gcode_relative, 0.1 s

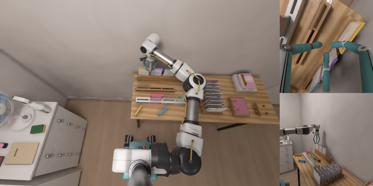R 676 -67 215, -7 0 -100, 100 -1 -7, 23, tips 0 -18 200, 16 9 199, -15 9 199. Base. Camera 68 -5 1065, 42 1 -91, 3 -100 0

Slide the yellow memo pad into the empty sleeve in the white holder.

G91 G1 X9.9 Y9.6 Z-0.3 A0.0 B0.0 C0.0 S23.8
